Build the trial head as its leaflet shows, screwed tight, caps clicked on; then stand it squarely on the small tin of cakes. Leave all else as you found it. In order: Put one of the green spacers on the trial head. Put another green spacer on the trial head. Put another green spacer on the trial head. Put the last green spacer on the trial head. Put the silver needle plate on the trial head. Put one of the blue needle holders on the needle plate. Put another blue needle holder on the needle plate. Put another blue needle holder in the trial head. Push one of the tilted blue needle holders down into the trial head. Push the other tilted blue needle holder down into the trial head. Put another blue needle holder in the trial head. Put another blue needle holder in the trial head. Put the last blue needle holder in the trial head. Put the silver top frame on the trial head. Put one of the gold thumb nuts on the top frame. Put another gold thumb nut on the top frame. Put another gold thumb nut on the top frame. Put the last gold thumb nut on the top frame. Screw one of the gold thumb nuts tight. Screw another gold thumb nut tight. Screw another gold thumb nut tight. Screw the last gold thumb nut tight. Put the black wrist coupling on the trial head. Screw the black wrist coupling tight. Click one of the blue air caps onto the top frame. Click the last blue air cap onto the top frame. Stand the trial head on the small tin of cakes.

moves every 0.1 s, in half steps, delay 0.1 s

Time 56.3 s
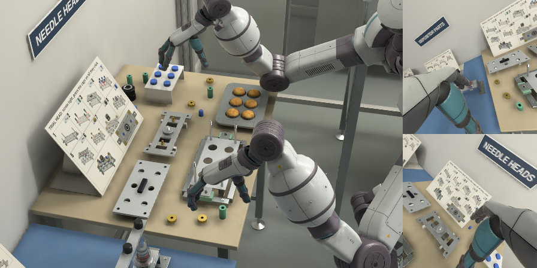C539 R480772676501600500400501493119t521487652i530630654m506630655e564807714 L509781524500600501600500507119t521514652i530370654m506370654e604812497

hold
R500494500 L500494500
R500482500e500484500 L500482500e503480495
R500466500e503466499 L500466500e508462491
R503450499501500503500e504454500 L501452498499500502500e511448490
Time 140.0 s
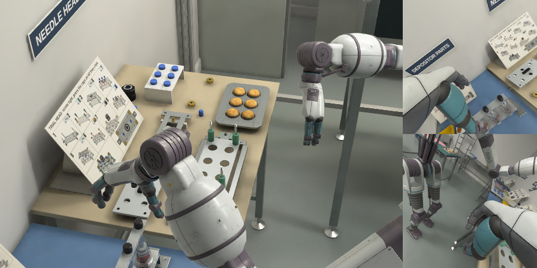C539 R582791601500600500483500402036t521530653i534586654m509586654e684761665 L455749490500600500594500467119t521514652i530370654m506370654e541767418

L492556590500496500500
L494556591
L495558592499496502500
L495556592
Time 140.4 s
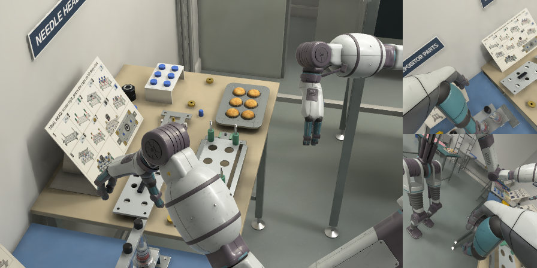C539 R582791601500600500483500402036t521530653i534586654m509586654e684761665 L453761509501600500595499469119t521514652i530370654m506370654e540772430

L495558592501498503500
L492558593501498503500
L492560593502496501500
L495558592502496501500
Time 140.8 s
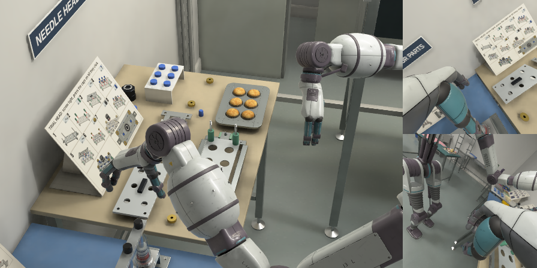C539 R582791601500600501483501402036t521530653i534586654m509586654e684761665 L452774529501600500596499471119t521514652i530370654m506370654e540777444

L495558592
L495558592499496502500
L492556593
L492558593501498503500
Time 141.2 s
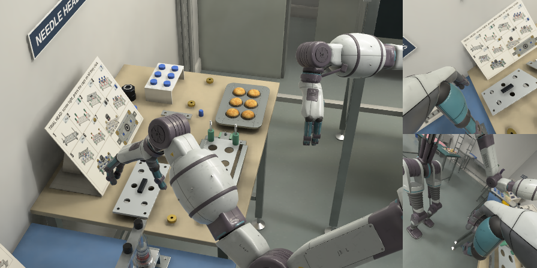C539 R582791601500600501483501402036t521530653i534586654m509586654e684761665 L451786549501600500597499474119t521514652i530370654m506370654e541779459

L492558593502496501500
L494558591e506496568
L495554589501496503500e506492564
L494550579
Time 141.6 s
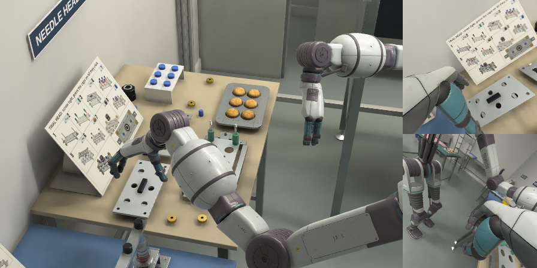C539 R582791601500600501483501402036t521530653i534586654m509586654e684761665 L449799570501600500597499476119t521514652i530370654m506370654e542779475

L495540563
L497528546
L498514522
L498504506502498501500
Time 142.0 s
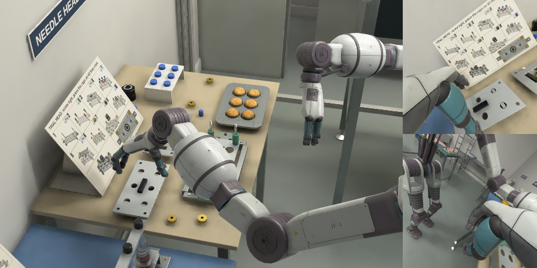C539 R582791601500600500483500402036t521530653i534586654m509586654e684761665 L449807582501600499597499477119t521514652i530370654m506370654e543777486

hold
hold
hold
hold
hold
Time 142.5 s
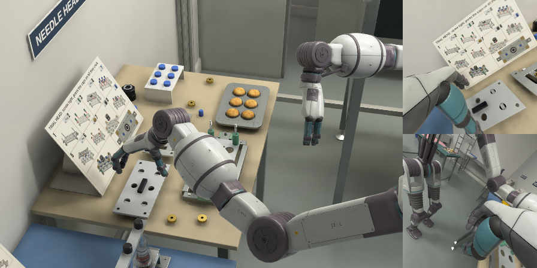C539 R582791601500600500483500402036t521530653i534586654m509586654e684761665 L448807583500600500598500478119t521514652i530370654m506370654e543777487

hold
L498516503
L497536508
L497556512500502500500
L496564514
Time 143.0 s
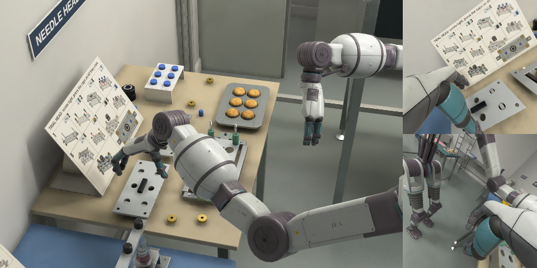C539 R582791601500600500483500402036t521530653i534586654m509586654e684761665 L448811583501600500598499478119t521514652i530370654m506370654e544778488

L497566512
L498562511502502501500t500499500i500501500m500502500
L498548506t500496501i500505501m500505500
L499532502t500496501i500505501m500505500
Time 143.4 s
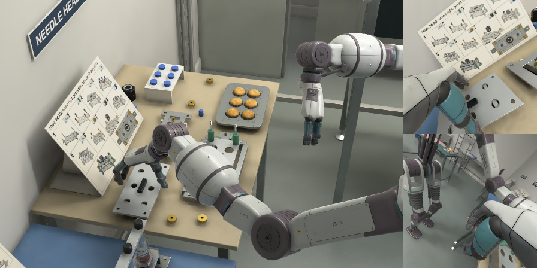C539 R582791601500600500483500402036t521530653i534586654m509586654e684761665 L447824586501600500597499477119t521513652i530371654m506370654e546780491

L500516500t500495501i500507500m500505500
L500508500t500496501i500501500m500505500
L500506500t500487503i500505502m500502501
L500504500499500502500t500479504i500511503m500504501
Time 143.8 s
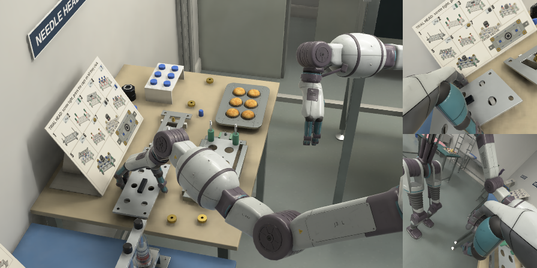C539 R582791601500600500483500402036t521530653i534586654m509586654e684761665 L447829586500600500597500477115t522512652i530376654m506377654e547780492

Lt501472504i499517503m500506500
Li499518503m500506500
Lt501473504
L497502501
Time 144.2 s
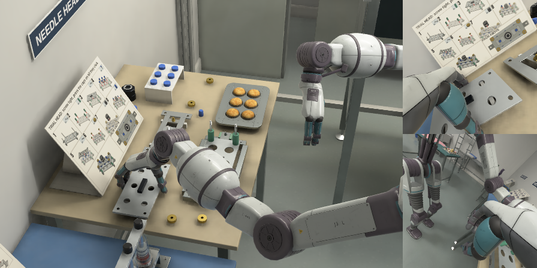C539 R582791601500600500483500402036t521530653i534586654m509586654e684761665 L447829586500600500597500477112t521509653i530376655m506378655e547781492

L497500501
L498496499
L498490499
L497484501
L499474502
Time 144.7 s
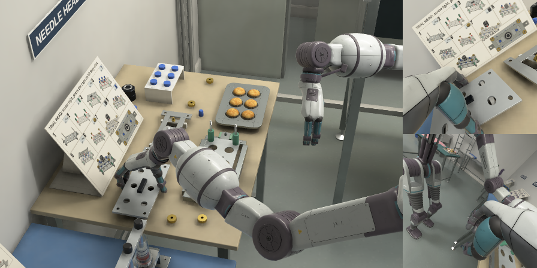C539 R582791601500600500483500402036t521530653i534586654m509586654e684761665 L447828586500600500597500477112t521509653i530376655m506378655e547781491

L502458501
L503444499e485486493
L500440500
L500450500
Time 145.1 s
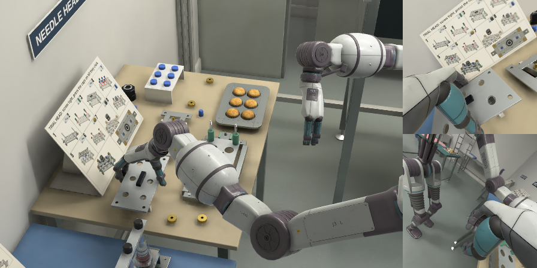C539 R582791601500600500483500402036t521530653i534586654m509586654e684761665 L447819586499600500597501477112t521509653i529376655m506377655e546779491

L502472501
hold
hold
hold
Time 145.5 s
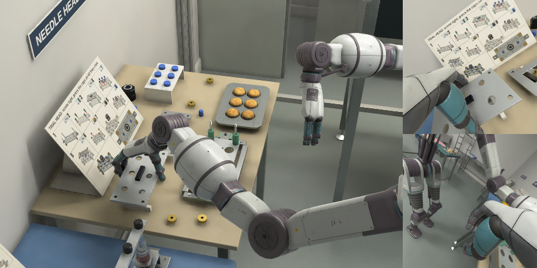C539 R582791601500600500483500402036t521530653i534586654m509586654e684761665 L447814586500600500597500477112t522509653i529376655m506377655e544777490

hold
L501496498 B499505494
B498514484
B497521474
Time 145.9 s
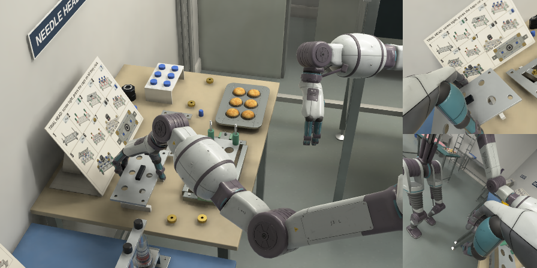C539 R582791601500600500482500402036t521530653i534586654m509586654e685761664 L447814587500600500597500476112t521509653i529376655m506377655e544777490

B496525471
B496524473
B498518479
B499509489
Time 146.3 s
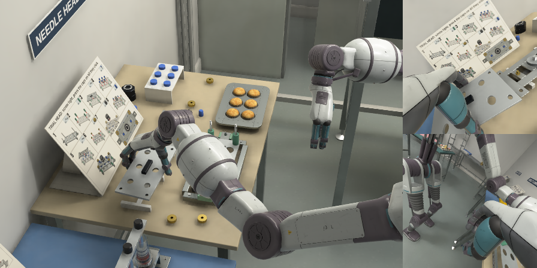C539 R589790596500600501473501404036t521530653i534586654m509586654e695761651 L453814593500600500595500468112t522509653i529376655m506377655e541777490

hold
hold
hold
hold
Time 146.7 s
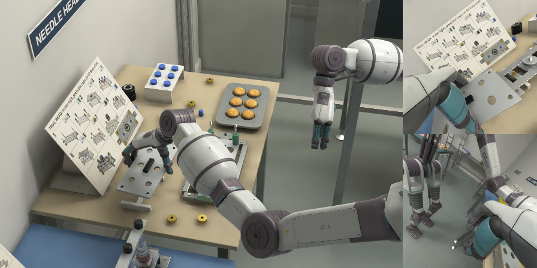C539 R589791597500600500472500404036t521530653i534586654m509586654e697761648 L453814596500600500594500467112t522509653i529376655m506377655e540778490

hold
hold
Lt500475503i500518503m500506500
hold
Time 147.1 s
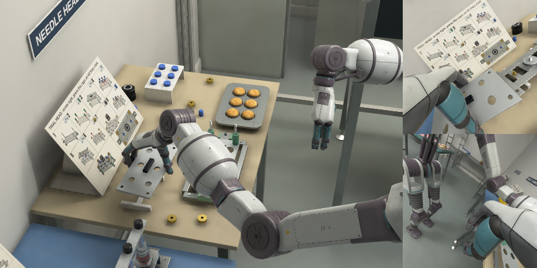C539 R589791596500600500472500404036t521530653i534586654m509586654e697761649 L453814595500600500594500467112t521509653i529376655m506377655e540777490

hold
hold
Le488490490
Le474478478
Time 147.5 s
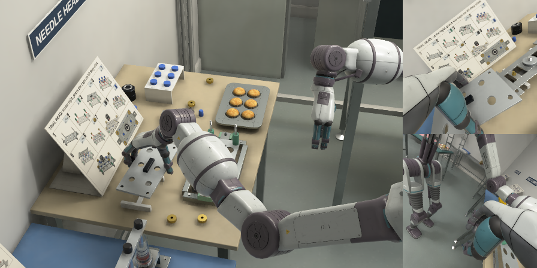C539 R589791596500600500472500404036t521530653i534586654m509586654e697761649 L453814595500600500594500467112t521508653i530376655m506377655e540777490

Le467470474
Le465466473
Le466464476
Le469462478
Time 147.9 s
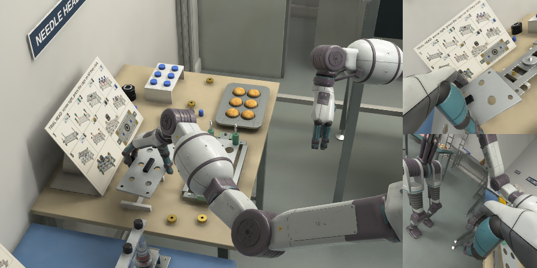C539 R589791596500600500472500404036t521530653i534586654m509586654e697761648 L453814595499600500594501467112t521508653i530376655m506377655e534772485

hold
Le492488495
hold
hold
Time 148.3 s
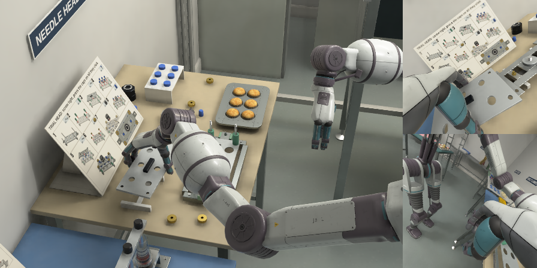C539 R589791596500600500472500404036t521530653i534586654m509586654e697761648 L454814595500600500594500467112t521508653i530376655m506377655e530767482

hold
L501492498
L501480498
L503466502
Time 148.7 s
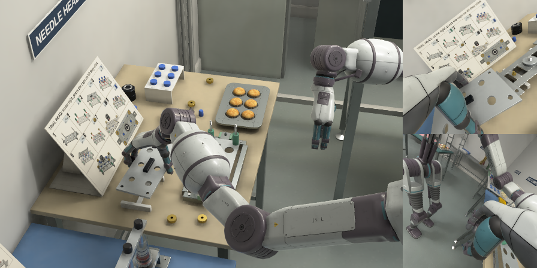C539 R589791596500600500472500404036t521530653i534586654m509586654e697761648 L454814595500600500594500467111t521508653i530376655m506377655e529767482

L518458509500498500500
L536460514
L552458522500496500500
L561456527
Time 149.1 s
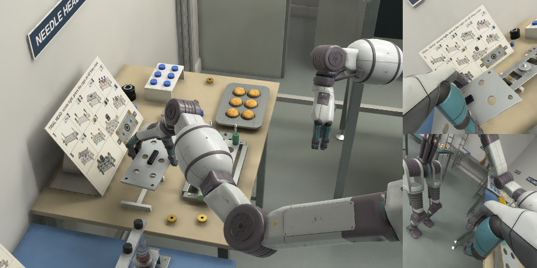C539 R589791596500600500472500404036t521530653i534586654m509586654e697761648 L459806597500600501595500468111t521508653i530376655m506377655e529766482

L565458532498496499500e504494519
L566464531498496499500e506494523
L568472532498496499500e510500525
L569480533498494499500e513504528
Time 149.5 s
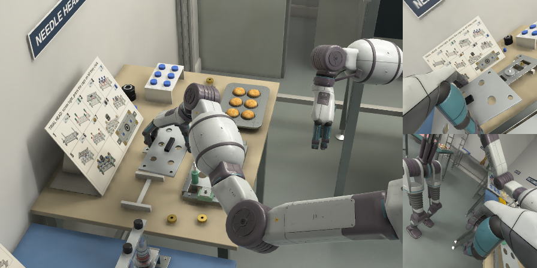C539 R589791596500600500472500404036t521530653i534586654m509586654e697761648 L473798604500600501596500471111t521508653i530376655m506377655e530766485

L570490531e517508530
L568492532497496501500e518508528
L558496528499496502500e517506525
L551502524500496500500e516508523
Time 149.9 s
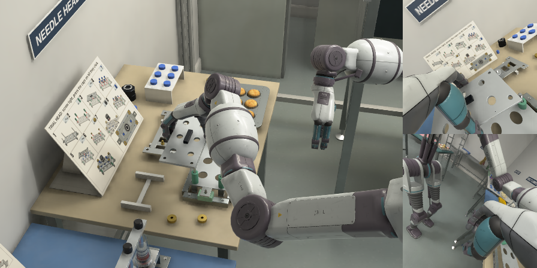C539 R589791596500600500472500404036t521530653i534586654m509586654e697761649 L487797611500600500597500474111t521508653i530376655m506377655e534768491

L540500516
L532500513498498499500t502475504i500519503m499506500
L516498508
hold
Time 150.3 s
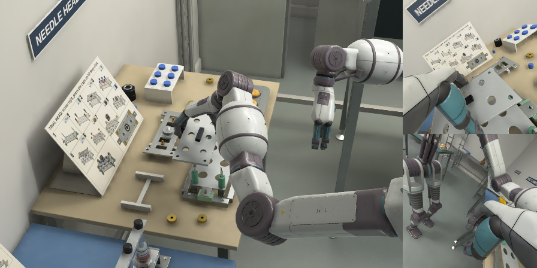C539 R589791596500600500472500404036t521530653i534586654m509586654e697761648 L495798614500600500597500476112t521509653i530376655m506377655e537770495

hold
L501496498
hold
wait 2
L518498495498500499500
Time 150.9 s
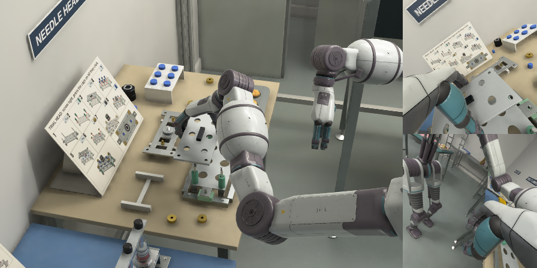C539 R589791596500600500472500404036t521530653i534586654m509586654e697761648 L495798614500600500597500476112t522509653i530376655m506378655e537770496

L535500489497500498500
L545502486497502498500
L546502487497502498500
L538502489495500497500
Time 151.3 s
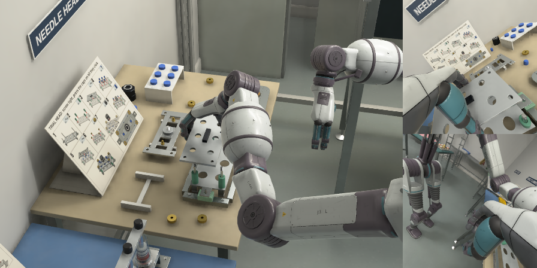C539 R589791596500600500472500404036t521530653i534586654m509586654e697761648 L501798613501600499597499476112t522509653i530376655m506378655e538772494

L528500494
L514496497e498496499
hold
Lt500475503m500506500
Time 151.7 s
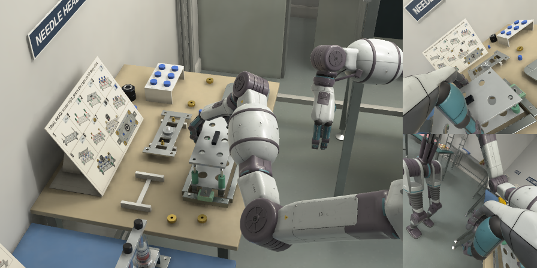C539 R589791596500600500472500404036t521530653i534586654m509586654e697761648 L508799611502600497597497476112t522509653i530376655m506378655e539774494

hold
L500498500
L500500500
L502504501
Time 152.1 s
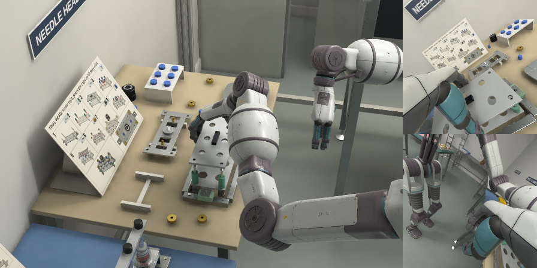C539 R589791596500600500472500404036t521530653i534586654m509586654e697761648 L507799611503600497597497476111t522509653i530376655m506378655e539774494

L503506499
L501508498
L500508500
L500508500
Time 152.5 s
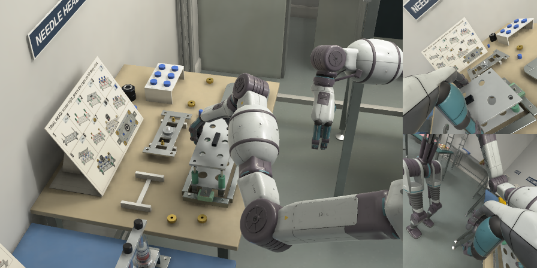C539 R589791596500600500472500404036t521530653i534586654m509586654e697761648 L508801611502600497597497476111t522509653i530376655m506378655e540775494

L501506498
L501508498
L500506500
L500506500
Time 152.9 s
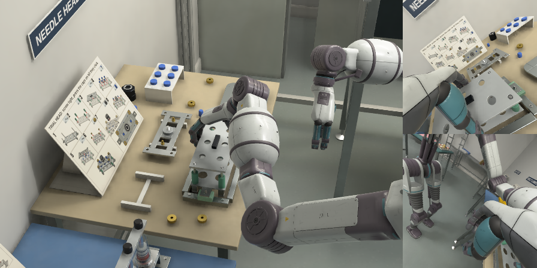C539 R589791596500600500472500404036t521530653i534586654m509586654e697761648 L508804611503600497597497476111t522509653i530376655m506378655e540776493

L500506500
L501508498
L501506498
L500506500
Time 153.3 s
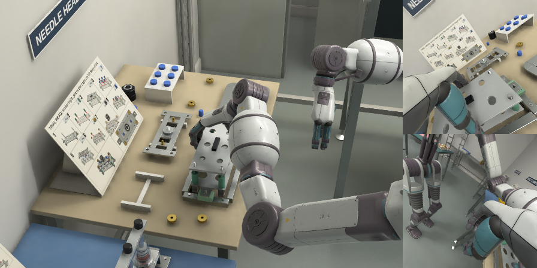C539 R589791596500600500472500404036t521530653i534586654m509586654e697761648 L508806611503600497597497476111t522509653i530376655m506378655e541777493

L500506500
L501506498
L501506498
L501508498
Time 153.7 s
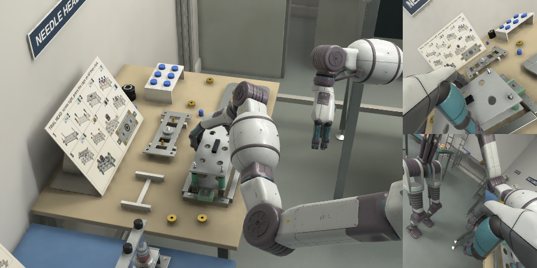C539 R589791596500600500472500404036t521530653i534586654m509586654e697761648 L508808611503600497597497476111t522509653i530376655m506378655e541777493

L501508498
L500508500
L500508500
L501506498
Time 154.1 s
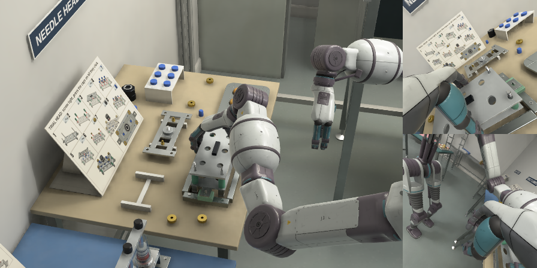C539 R589791596500600500472500404036t521530653i534586654m509586654e697761648 L508811611503600497597497476111t522509653i530376655m506378655e542778492

L501502498
hold
L500496500
hold
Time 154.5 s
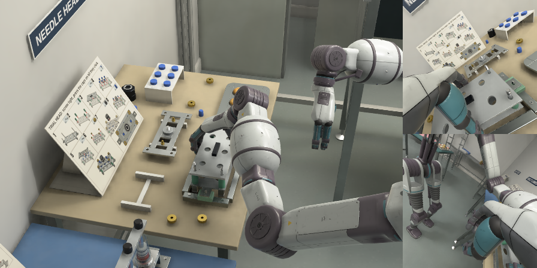C539 R589791596500600500472500404036t521530653i534586654m509586654e697761648 L508812611502600497597498476111t522508653i530376655m506378655e542779492

hold
hold
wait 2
L500500500t500482503i499514503m500504500
Lt500494501i500505501m500502500
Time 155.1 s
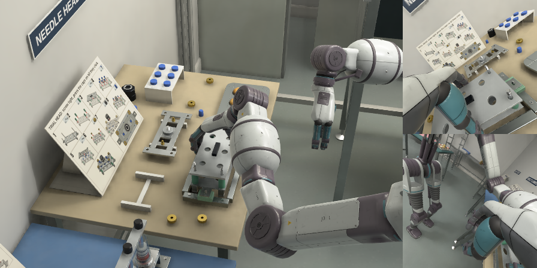C539 R589791596500600500472500404036t521530653i534586654m509586654e697761648 L508812611502600497597497476111t522509653i530376655m506378655e542779492

L501500498t500501500i501500500m500499500
Li500500501
Li500500501m500499500
Lt500499500i500500501m500499500
Lt500502500i499500500m500497500
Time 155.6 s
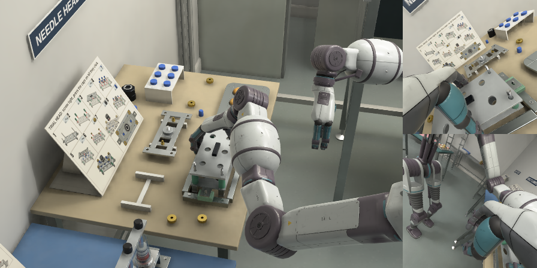C539 R589791596500600500472500404036t521530653i534586654m509586654e697761648 L508812611502600497597497476117t522511653i531373654m506376655e542779492

Lt500504499i500499500m500493500
Li499498500m500494500
Lt500501500m500497500
hold
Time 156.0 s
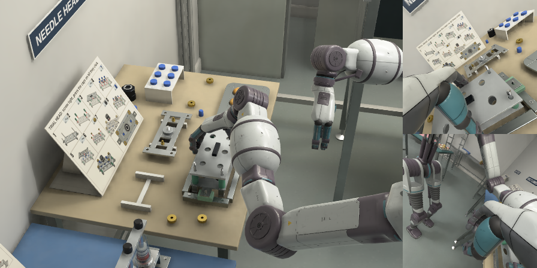C539 R589791596500600500472500404036t521530653i534586654m509586654e697761648 L508812611502600497597497476119t522515652i530370653m506370655e542779492

hold
hold
L500496500
L500492500
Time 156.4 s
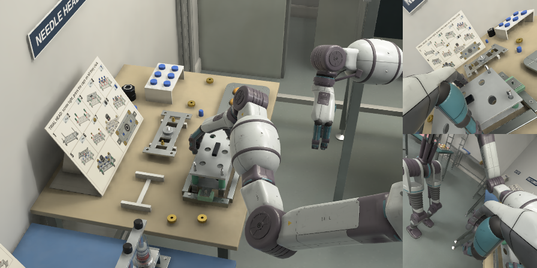C539 R589791596500600500472500404036t521530653i534586654m509586654e697761648 L508812611502600497597497476119t522514652i530370653m506370655e542779492

L499478502
L499464502
L500452500
L501448498
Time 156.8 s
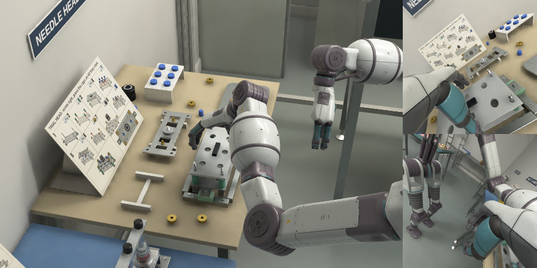C539 R589791596500600500472500404036t521530653i534586654m509586654e697761648 L508806611502600497597497476119t522514652i530370653m506370655e542777493

L500452500
L499462502
L499480502
hold
